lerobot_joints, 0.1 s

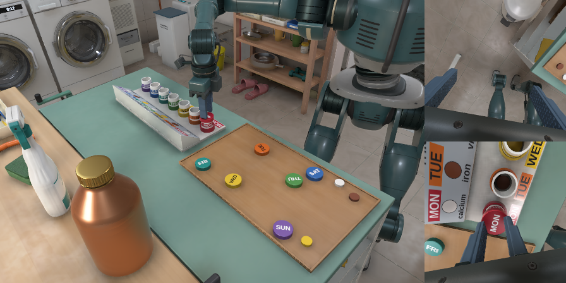R joints 105 91 -110 116 -93 86 -70, 345 -435 76, 0 -1 -100, -100 -8 0, 27. L joints 115 51 -98 101 -72 98 -130, 446 242 235, 0 0 -100, 0 -100 0, 110. Torso joints 333. Base. Camera 1046 -31 596, -69 -38 -62, -45 89 -5
{"right_j1.pos": 105.4, "right_j2.pos": 90.9, "right_j3.pos": -109.9, "right_j4.pos": 115.5, "right_j5.pos": -92.8, "right_j6.pos": 86.5, "right_j7.pos": -70.0, "right_grip.pos": 24, "left_j1.pos": 115.1, "left_j2.pos": 51.1, "left_j3.pos": -98.3, "left_j4.pos": 101.1, "left_j5.pos": -72.4, "left_j6.pos": 98.1, "left_j7.pos": -129.8, "left_grip.pos": 100, "t1.pos": 332.8, "forward.pos": 0.0, "left.pos": 0.0, "turn_left.pos": 0.0}

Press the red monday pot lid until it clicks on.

{"right_j1.pos": 104.5, "right_j2.pos": 90.7, "right_j3.pos": -110.5, "right_j4.pos": 115.4, "right_j5.pos": -93.4, "right_j6.pos": 85.0, "right_j7.pos": -70.0, "right_grip.pos": 24, "left_j1.pos": 115.1, "left_j2.pos": 51.0, "left_j3.pos": -98.3, "left_j4.pos": 101.1, "left_j5.pos": -72.4, "left_j6.pos": 98.1, "left_j7.pos": -129.8, "left_grip.pos": 100, "t1.pos": 332.8, "forward.pos": -0.2, "left.pos": 0.0, "turn_left.pos": 0.0}
